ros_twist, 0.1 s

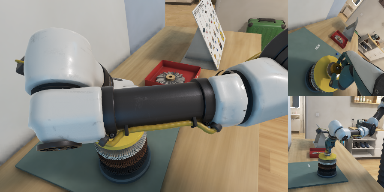R 518 -400 952, 0 0 -100, -60 -80 0, 20, tips 18 22 107, 17 70 108, 6 45 63, -10 43 56, -22 41 51. Base. Camera 513 -91 1250, -15 -77 -62, -97 24 -6

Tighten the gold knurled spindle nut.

twist: {linear: {x: 0.004, y: 0.003, z: 0.002}, angular: {x: -0.04, y: 0.00, z: 0.20}}
gripper: {position: 0.025}
thumb: {thumb_x: -0.009, thumb_y: -0.022, thumb_z: 0.006}
index: {index_x: -0.001, index_y: 0.022, index_z: 0.000}
middle: {middle_x: 0.000, middle_y: 0.000, middle_z: 0.000}
ring: {ring_x: 0.000, ring_y: 0.000, ring_z: 0.000}
little: {little_x: 0.000, little_y: 0.000, little_z: 0.000}
cmd_vel: {linear: {x: 0.000, y: 0.000}, angular: {z: 0.00}}
